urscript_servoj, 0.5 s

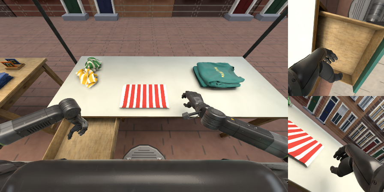R joints 9 70 -44 133 -10 -52 79, 399 -258 932, 42 3 -90, 90 8 43, 30, tips 15 24 124, 21 69 125, 4 70 125, -12 70 122, -27 72 110. L joints 22 73 -52 121 57 -91 10, 208 401 855, -61 52 -60, -54 28 79, 50, tips 15 -15 124, 21 -79 125, 4 -80 126, -13 -79 122, -27 -82 109. Torso joints 364. Base. Head 0 54. Camera 65 1 1447, 58 0 -81, 0 -100 0
servoj([0.1617, 1.2177, -0.7711, 2.3264, -0.1728, -0.9034, 1.3735]) # right
rq_move(174) # right
set_thumb([0.015, 0.024, 0.124]) # right
set_index([0.021, 0.069, 0.125]) # right
set_middle([0.004, 0.070, 0.125]) # right
set_ring([-0.012, 0.070, 0.122]) # right
set_little([-0.027, 0.072, 0.110]) # right
servoj([0.3759, 1.2794, -0.9010, 2.1046, 0.9949, -1.5889, 0.1828]) # left
rq_move(122) # left
set_thumb([0.015, -0.015, 0.124]) # left
set_index([0.021, -0.079, 0.125]) # left
set_middle([0.004, -0.080, 0.126]) # left
set_ring([-0.013, -0.079, 0.122]) # left
set_little([-0.027, -0.082, 0.109]) # left
set_torso([0.364])
set_base([0.000, 0.000, 0.0000])
set_head([0.0010, 0.9418])

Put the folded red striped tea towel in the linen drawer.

servoj([0.1613, 1.2177, -0.7712, 2.3261, -0.1733, -0.9026, 1.3741]) # right
rq_move(173) # right
set_index([0.021, 0.070, 0.126]) # right
set_ring([-0.013, 0.069, 0.122]) # right
servoj([0.6245, 0.9845, -0.7795, 1.8448, 1.1518, -1.3698, -0.4038]) # left
rq_move(121) # left
set_thumb([0.015, -0.014, 0.124]) # left
set_index([0.021, -0.080, 0.126]) # left
set_ring([-0.013, -0.080, 0.122]) # left
set_little([-0.027, -0.081, 0.109]) # left
set_head([-0.0008, 0.9413])
